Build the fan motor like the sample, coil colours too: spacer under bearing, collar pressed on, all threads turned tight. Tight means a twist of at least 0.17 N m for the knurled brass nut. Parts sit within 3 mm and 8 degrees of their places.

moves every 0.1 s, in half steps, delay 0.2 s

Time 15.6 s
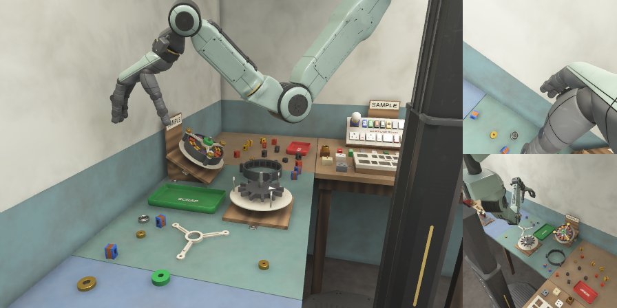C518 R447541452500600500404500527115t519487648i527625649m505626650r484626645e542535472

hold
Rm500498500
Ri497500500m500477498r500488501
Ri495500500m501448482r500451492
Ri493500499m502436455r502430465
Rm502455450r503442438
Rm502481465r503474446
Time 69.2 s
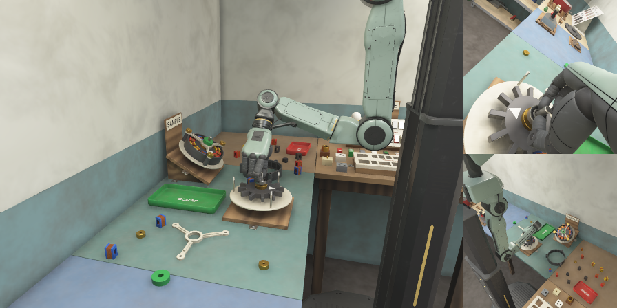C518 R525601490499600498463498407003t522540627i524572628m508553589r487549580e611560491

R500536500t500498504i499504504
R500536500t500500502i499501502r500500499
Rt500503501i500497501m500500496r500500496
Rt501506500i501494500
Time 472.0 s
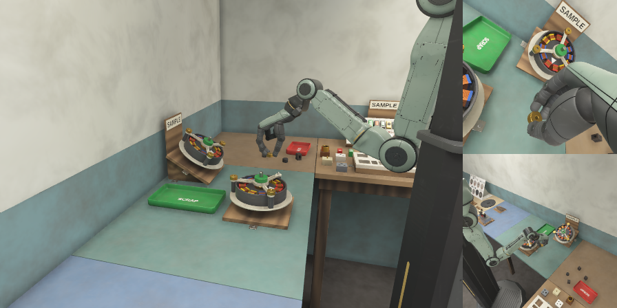C518 R539589532500600501411499546015t520537649i531572649m508570649r486552568e625570470

R512496419
R509512432
R505526454
R502534481
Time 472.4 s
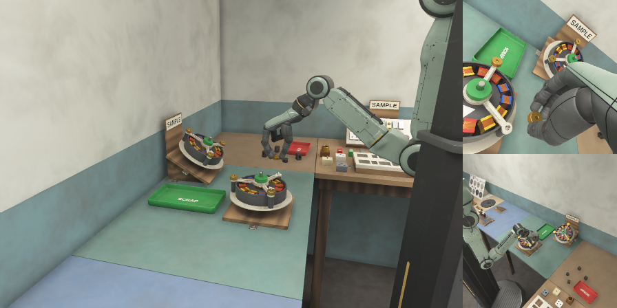C518 R542586510500600501411499546015t520537649i531572649m508570649r486552568e637571461

R500528497
R500512500
hold
hold
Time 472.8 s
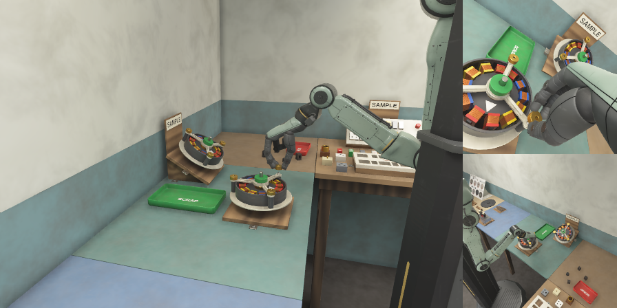C518 R542592506500600500411500546015t520537649i531572649m508570649r486552568e640570459

R500502500504500495500
R500506500506500492500
R500506500
R500504500501500498500
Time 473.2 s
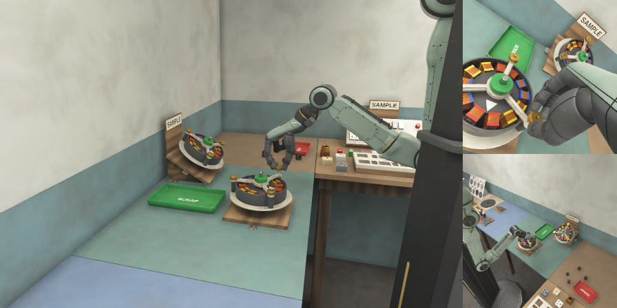C518 R542592506502600502411501546015t520537649i531572649m508570649r486552568e640570460

R500504500
R500504500
R500506500t499510497i499496499m500495498
R500508500
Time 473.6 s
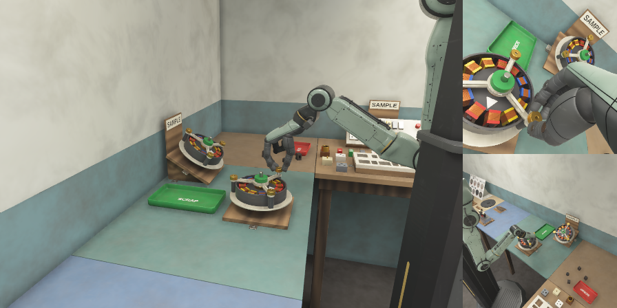C518 R542594506504600503411502546015t520537649i531572649m508570649r486552568e640570460

R500508500
R500508500
R500506500
R502504501500504500500
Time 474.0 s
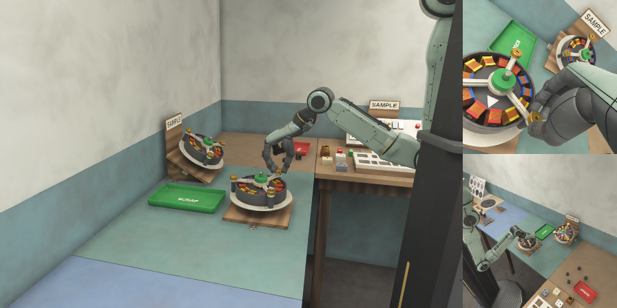C518 R542595506504600503411502546015t519537649i530572650m508570650r486552568e640570460

R502504501500526500500
R500504500503548500500
R500504500503560500500
R502504501502564501500
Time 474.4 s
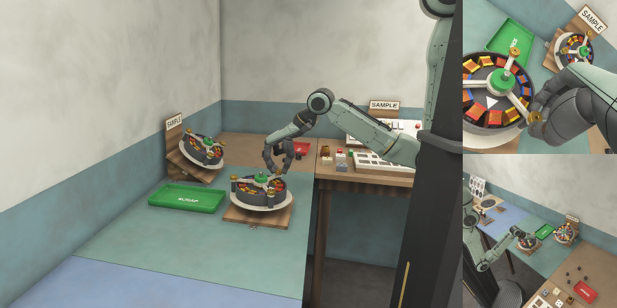C518 R542595506504600503418501557015t519537649i530572650m508570649r486552568e641570460

R502504501503568502500
R500504500504570501500
R500504500503552500500
hold
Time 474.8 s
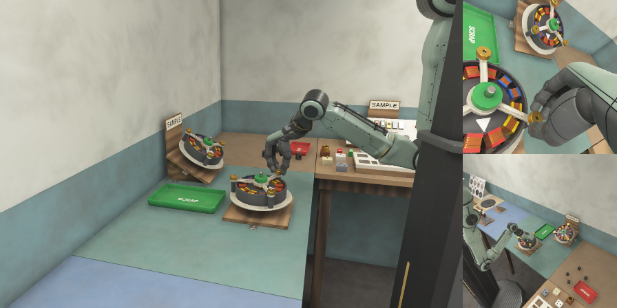C518 R542595506503600503455499589015t518537649i530572650m508570649r486552568e635571464

R502504501500506500500
Rt502510498m500494498
hold
R500500500500500500500
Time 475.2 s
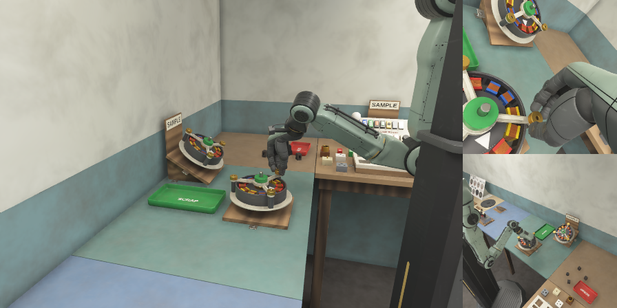C518 R542596506503600503470498596015t518537649i530571649m508570649r486552568e632571464

hold
hold
hold
hold
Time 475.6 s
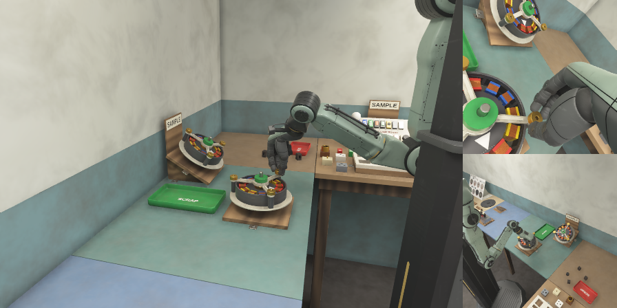C518 R542595506503600503471498596015t518537649i530572650m508570650r486552568e633571464

R500500500
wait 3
Rt501506498i500497499m500496498
Rt500501500i500499500m500499500
Rt500499500i500501500m500501500
hold
Rt500499500i500501500m500501500
Ri500501500m500501500
Rt500496500i500504500m500504500
Rt501494500i499508500m500510500r500498504
Rt501496500i500506500r500497507
Rt501499500m500505500r500497508
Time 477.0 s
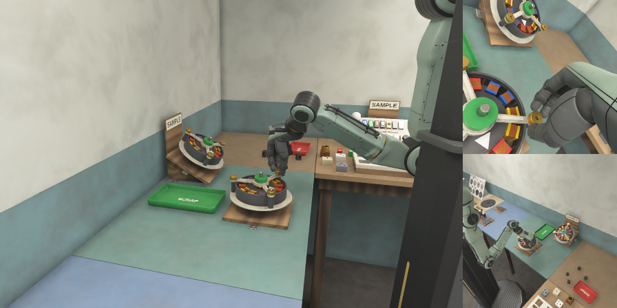C518 R542595506503600503471498596026t518532649i531577650m508576650r486551569e633571464

Rr500499507
Rm500499500
R500502500499496502500r500500503
R500506503495482504500t500501500
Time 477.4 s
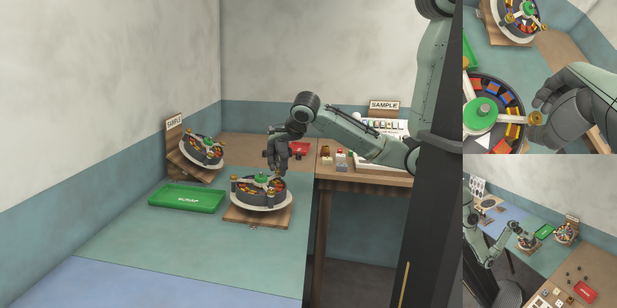C518 R542595506503600503471498596031t519531649i531580650m508581650r486548578e633571464

R503508502492466504500
R503504500495450504500
R501500506499444502500
R505500529500464503500
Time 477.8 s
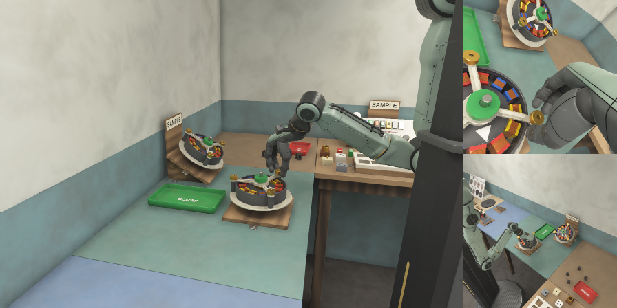C518 R542597506501600500448501586030t519532649i531581650m508581650r486548579e639570462

R501500538
R472500501500500500500
R452500458t501503499
R479498436t507506499
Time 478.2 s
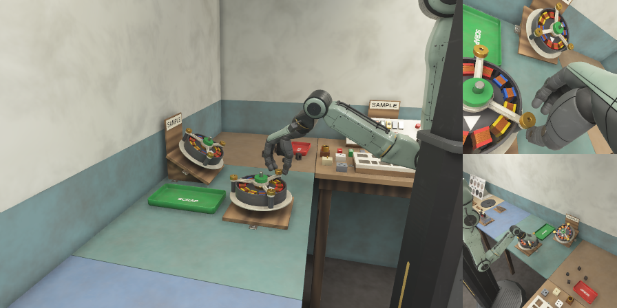C518 R541597510501600499435501576035t513527649i531581650m508581650r486548579e638570461

R523500447t508510499
R557502498t502503500
R566500548t499500500
R528502562t499499500m499492497
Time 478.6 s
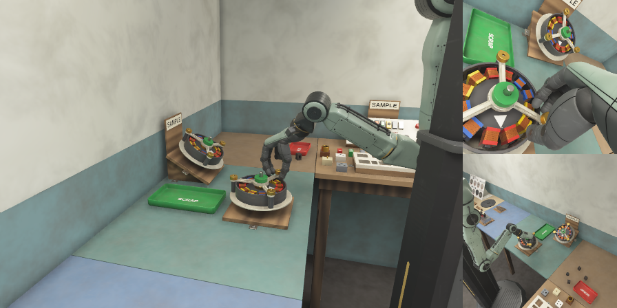C518 R543596502500600501435500576032t521533649i531581650m509588652r486548579e644570461

R475502549t499499500i498493499m500497499
R439500504
R437500457
R474498435t506504500i500501500
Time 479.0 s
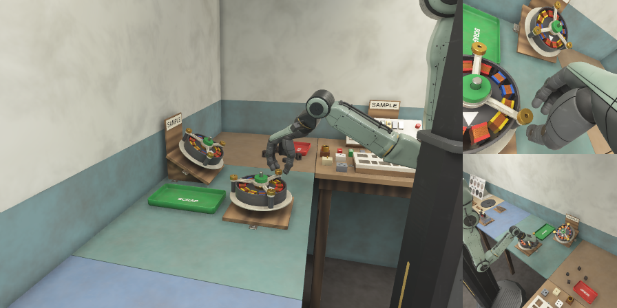C518 R541597511501600499435501576033t514528649i531580650m508580650r486548579e638570461

R520498445t509510499i500501500
R558500494t503503500
R567500544t500501500
R531504562t499500500
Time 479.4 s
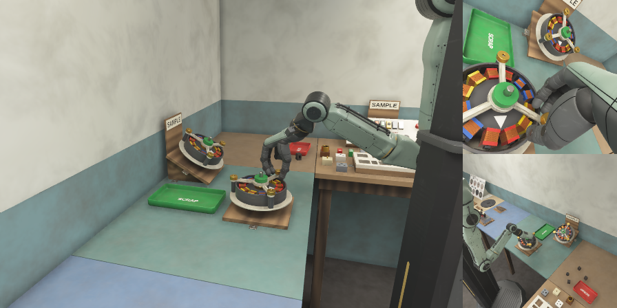C518 R541596501500600500435500576032t520532649i530581650m509585651r486548579e641570462

R481504554i499493499
R443500509
R436500461i500499500
R470498437t505503500
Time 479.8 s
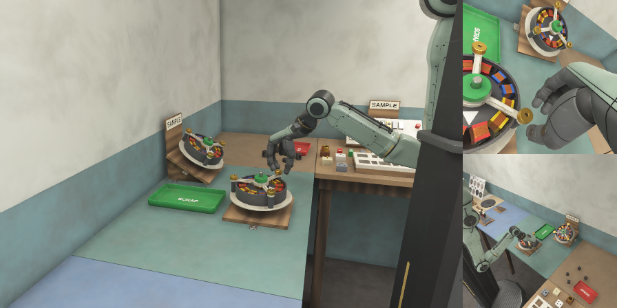C518 R542597511501600499435501576033t515529649i531580650m508580650r486548579e639570461

R515496441t509510500
R554500489
R568500542t500501500
R538502562
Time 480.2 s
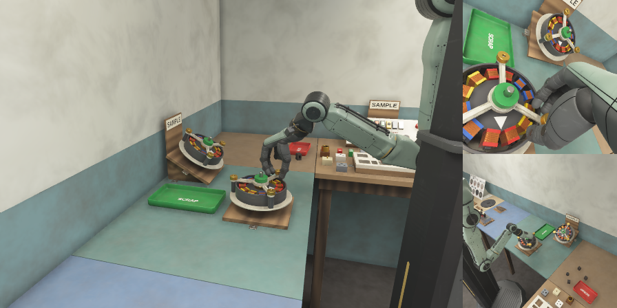C518 R542596501500600500435500576033t520532649i531580650m509588652r486548579e643570461

R486502555t499499500
R445500513
R434502465
R466500439
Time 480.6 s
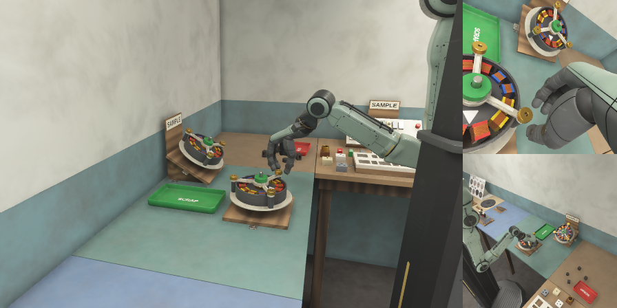C518 R542597511501600499436501576033t516529649i531581650m508580650r486548579e639570461

R512496439t509510499
R553500483t503504499
R569500538t500501500
R541502562
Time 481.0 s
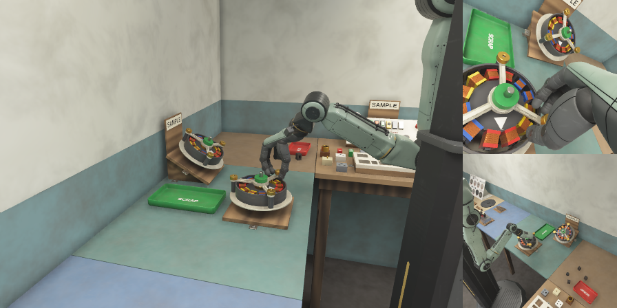C518 R542596501500600500435500576033t520532649i531580650m509588652r486548579e643570461

R491502558m499495498
R450500519i499496499m500499500
R433500469
R462500441m500501500
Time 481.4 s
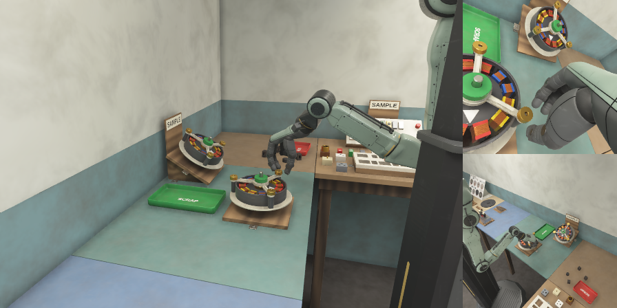C518 R542597511500600499435501576031t517530649i531580650m508580649r486548579e639570461

R507498438t510510499i500501500
R550500478t504505499
R570498534t501501500
R547502561m499493498
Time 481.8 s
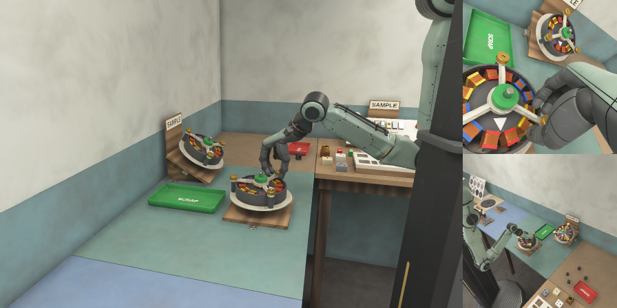C518 R542596501500600500435500576032t520532648i531581650m509587651r486548579e643570461

R495502559t499499500i499495499m500493498
R452500524i499495499m500499500
R432500473i500499500
R458500443
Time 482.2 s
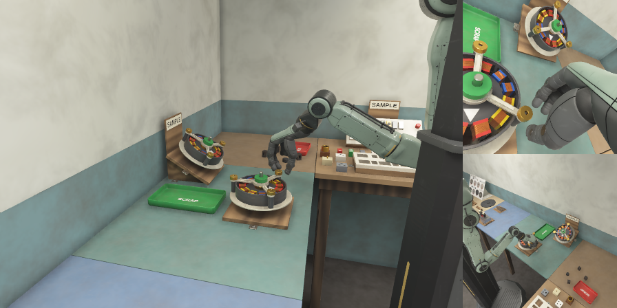C518 R543597511500600499435501576031t518531649i531581650m508580649r486548579e639570461

R503498437t510509500
R546500472
R569498528t501501500
R549502561t499500500
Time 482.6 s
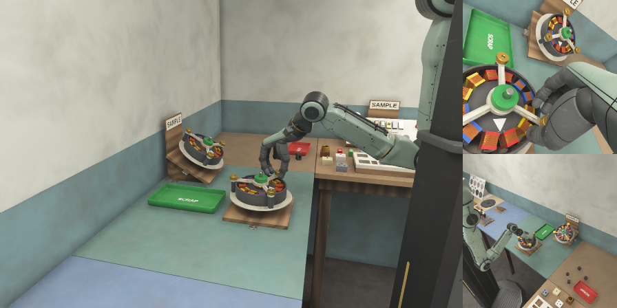C518 R541596501500600500435500576033t520532649i531581650m509586651r486548579e643570461

R501504561m499492498
R455500529i499494499m500498500
R433500479i500499500
R454500445m500501500
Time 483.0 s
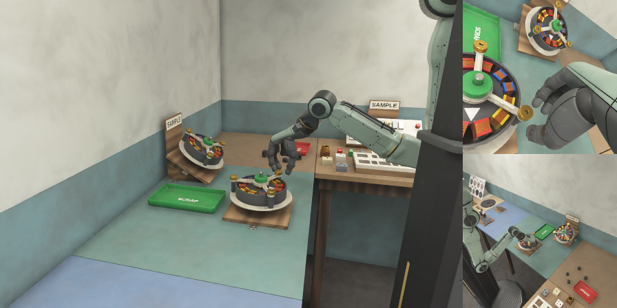C518 R543597511500600499435501576030t519531649i531581650m508580649r486548579e640570461

R497498435t510508500
R543500467t505506499
R567500524t501502500
R557500551t499500500
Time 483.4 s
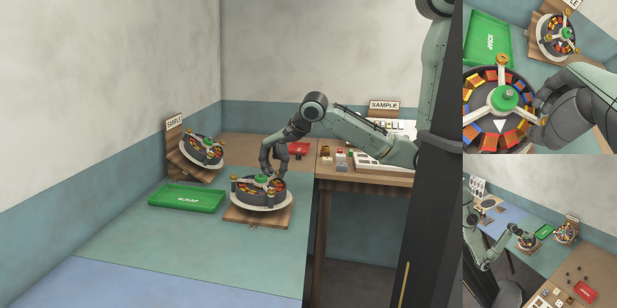C518 R541596500500600500435500576032t520532649i531581650m509585651r486548579e642570462

R512502534m500491498
R477502510i498492499m500498500
R471500495i499495499
R482500491i500499500
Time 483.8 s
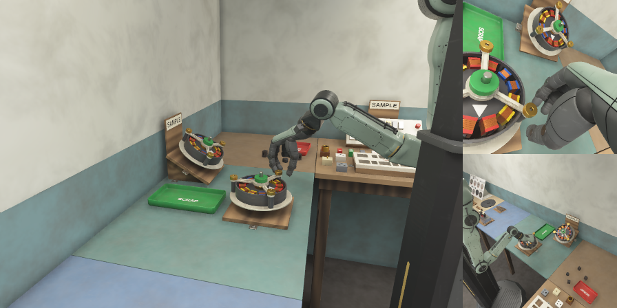C518 R545597507500600499435500576030t519532649i531581650m508580649r486548579e643570460

R494498495i500501500m500501500
hold
hold
hold
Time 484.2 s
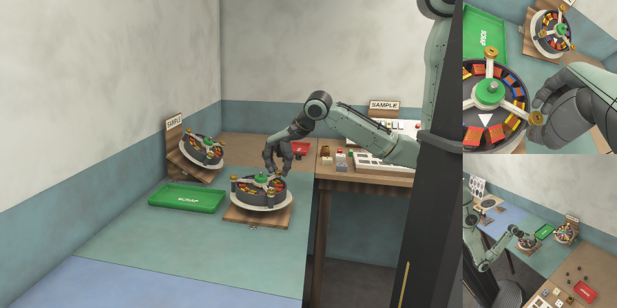C518 R542596506500600500436500576030t519532649i531580650m508581650r486548579e641570461

R503500525
R503500542
R476500509
R452500461
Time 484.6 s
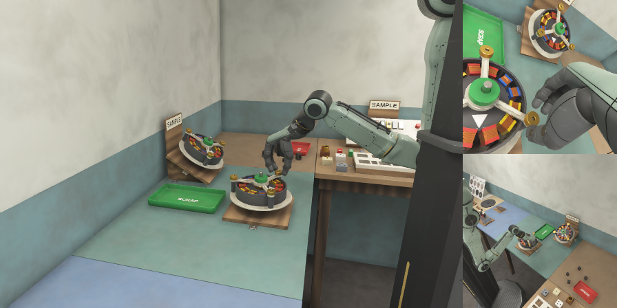C518 R543597511500600500435501576032t519530649i531580650m508581650r486548579e640570461

R476498436t506505500
R517500442t509510499
R554502491t503504499
R568498547t499500500
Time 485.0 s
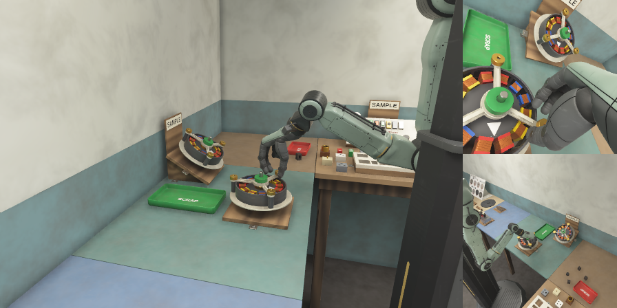C518 R540597501501600500436500576030t520532649i531580650m508581650r486548579e641570462

R527502573t499499500m499492498
R465504572
R427500522m500499500
R430500464
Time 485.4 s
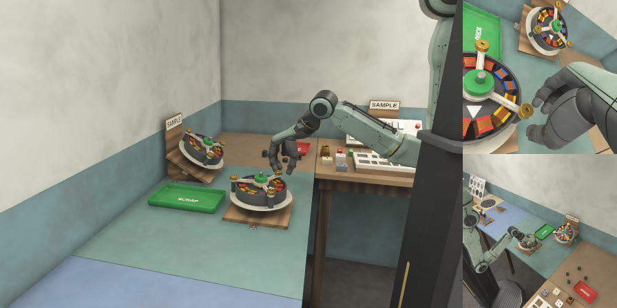C518 R546596511500600499435500576030t520532648i531581650m508581650r486548579e644570459

R470498437
R511498430t520501503
R531504423t525492506
R536508430t528490506
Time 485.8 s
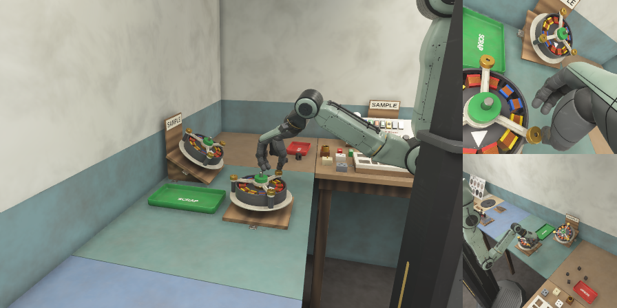C518 R538595506501600500435500576021t498540643i531581650m508580650r486548579e637571463

R550508488
R572506545t500499500m499492498
R556506568t495500500m497487497
R511506561m496479495
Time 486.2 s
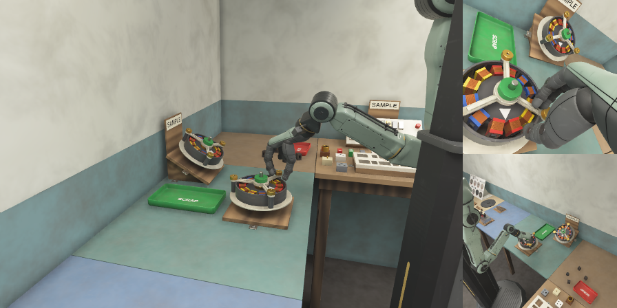C518 R546596501499600500434499575040t525531649i532583650m511596653r486548579e648569459

R474502553t497500500i496487498m499495499
R451500548i499496499m500502500
R440502512m501504501
R438500465i500501501
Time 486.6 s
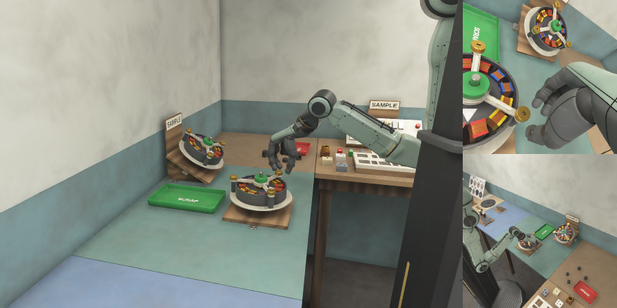C518 R543596514500600499435501576029t520531649i530579650m508578649r486548579e639570461

R467498437t507501500
R505496431t518500501i500501500
R527500425t526493504
R534506426t529491505
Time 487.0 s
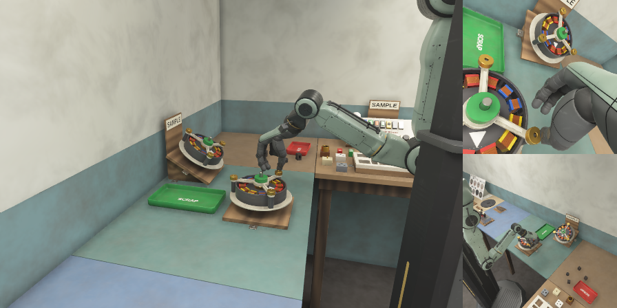C518 R538596507501600500435500576022t498540643i530580650m508581650r486548579e637571463

R549508475t510496502
R570504536t498499500
R560504566t494500500i500498500m497489498
R526506571m492480496
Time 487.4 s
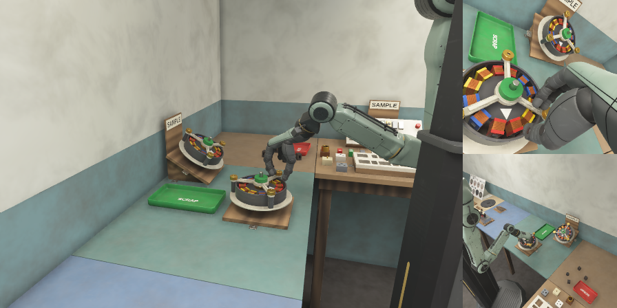C518 R544596499499600500433499574040t525531649i531583650m516597653r486548579e647569460

R488508561i496489498m497486496
R457502553m499499499
R441500521i500499500m500503501
R436500471
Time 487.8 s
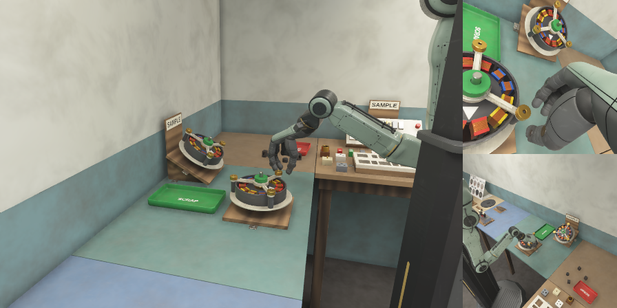C518 R544597514500600499435501576028t520531649i531579649m507577648r486548579e639570461

R459498441t504502500m501502501
R498498430t515499502
R524494425t524495504
R534496420t528488506
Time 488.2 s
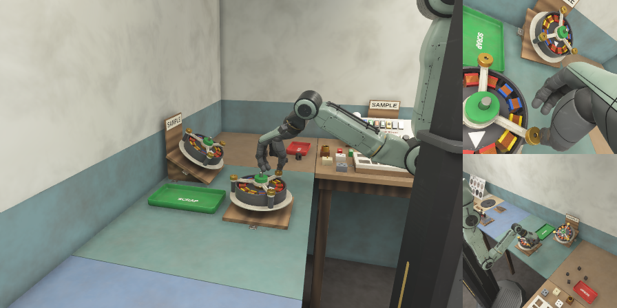C518 R538597508501600501435500576019t498542643i531580650m508580650r486548579e636571463

R546510457t526489504
R565506524t503497501
R562506557t495500500m497487497
R520504553t492502500m495478495
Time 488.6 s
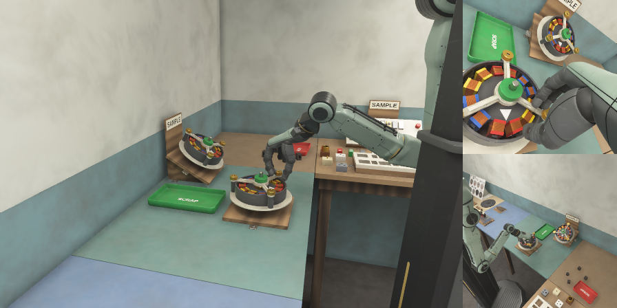C518 R544596500499600501434499575041t528530649i531582650m513598653r486548579e647569460

R487504540502502497500m498479494
R477504517501488498500t498501500i495493499m500493498
R480502497500470500500i498497499m500503501
R489500491500458500500i499500500m500506502
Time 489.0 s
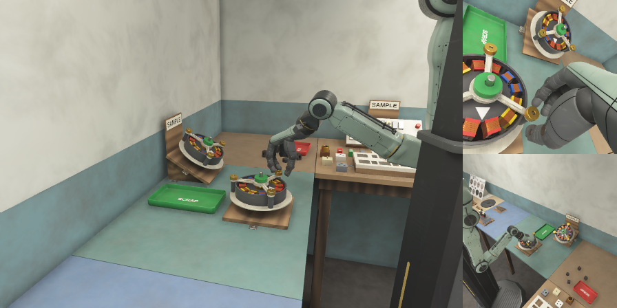C518 R544597507500600500431500572027t520532649i531580650m508575648r486548579e643570460

R498498493500460500500i501501500
R501498498502478501500
hold
hold
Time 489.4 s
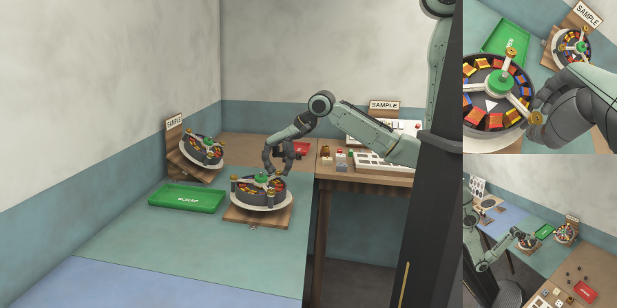C518 R542597506500600500414500552030t520532649i531580650m508580650r486548579e642570459

hold
hold
hold
R503502500498498499500
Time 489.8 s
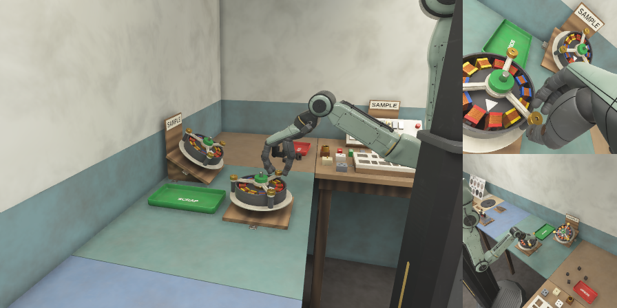C518 R542597506500600500414500552030t520532649i531581650m508581650r486548579e642570459

hold
R500500500500500500500
hold
hold
